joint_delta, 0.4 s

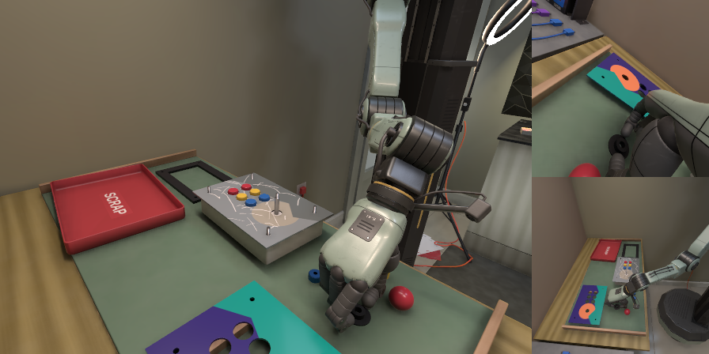R joints -62 34 68 -23 -73 39, 468 597 808, 0 0 -100, 91 41 0, 18, tips 23 30 129, 23 80 131, 8 54 76, -14 51 68. Torso joints 603. Base. Camera 687 861 1166, -26 -87 -41, -96 27 3

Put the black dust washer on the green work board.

R501499500500502501496t500502499i501497499m500499503r500499503 B500500500
